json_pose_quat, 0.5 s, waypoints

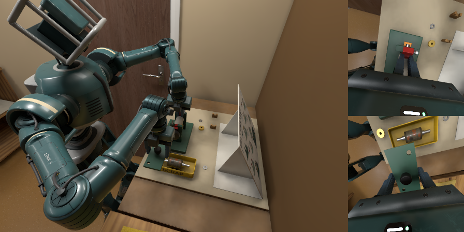R 389 -140 191, 0 0 -100, 100 -10 0, 62. L 430 154 150, 3 30 -95, 100 -10 0, 11. Base. Camera 512 -564 715, -12 77 -63, 99 17 2
{"right": {"position": [0.389, -0.140, 0.191], "rotation": [0.001, -0.740, -0.673, 0.001], "gripper": 0.062}, "left": {"position": [0.430, 0.154, 0.150], "rotation": [0.101, -0.733, -0.664, -0.111], "gripper": 0.011}, "base": [0.000, 0.000, 0.000]}

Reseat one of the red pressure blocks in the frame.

{"right": {"position": [0.389, -0.140, 0.192], "gripper": 0.053}, "left": {"position": [0.435, 0.159, 0.203], "rotation": [0.067, -0.738, -0.668, -0.076], "gripper": 0.007}}
